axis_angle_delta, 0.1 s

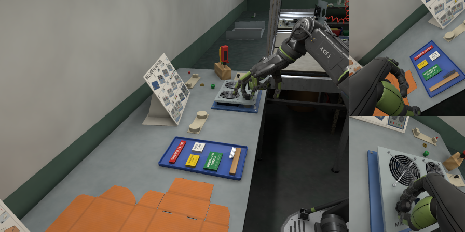R 496 -284 73, 0 2 -100, 80 -60 -1, 19, tips 14 27 124, 24 61 126, 6 61 125, -10 42 56, -22 42 51. L 403 265 329, -1 -1 -100, -100 1 1, 61, tips 14 -6 125, 19 -31 88, 4 -132 119, -9 -33 68, -19 -34 62. Base. Camera 373 1095 690, 33 -82 -47, -94 -34 -7

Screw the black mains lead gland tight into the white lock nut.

right position: 0.0 0.2 -0.1; rotation: -0.02 0.02 -1.00 26.9; gripper: 0.4; thumb: 0.4 1.7 -0.5; index: -0.1 -1.1 -0.4; middle: -0.1 -0.7 -0.3; ring: 0.0 0.2 -0.1; little: 0.0 0.0 0.0
left position: 0.0 0.1 0.0; rotation: -0.98 0.14 -0.16 0.1; gripper: 6.1; thumb: 0.0 0.0 0.0; index: 0.0 0.0 0.0; ring: 0.0 0.0 -0.1; little: 0.1 0.0 0.1
base: 0.0 0.0 0.0
